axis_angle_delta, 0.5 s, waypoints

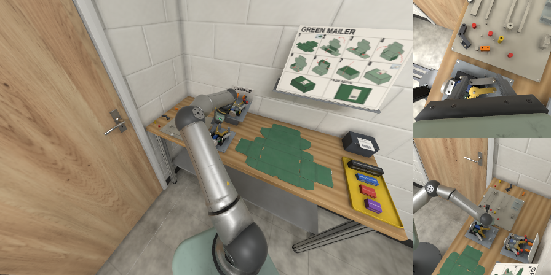R 629 -156 74, 15 35 -93, 91 -41 0, 65. Base. Head -21 44. Camera 9 121 627, 67 -26 -69, -36 -93 0

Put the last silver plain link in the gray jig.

position: 0.0 0.0 -1.4; rotation: -0.01 -0.03 -1.00 0.5; gripper: 5.5
head: 0.1 -0.1
